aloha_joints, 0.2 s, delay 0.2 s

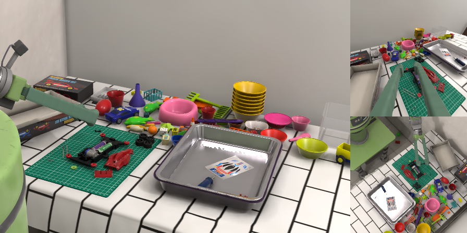R joints -34 71 100 70 -55 -19, 723 153 93, 74 -42 -53, -42 -90 13, 41. Torso joints 98. Camera -226 -442 602, 85 32 -42, 37 -93 5
[-0.602, 1.233, 1.747, 1.220, -0.952, -0.329, 0.29, 0.098]

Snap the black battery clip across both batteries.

[-0.413, 1.130, 1.992, 0.670, -0.873, -0.092, 0.23, 0.098]
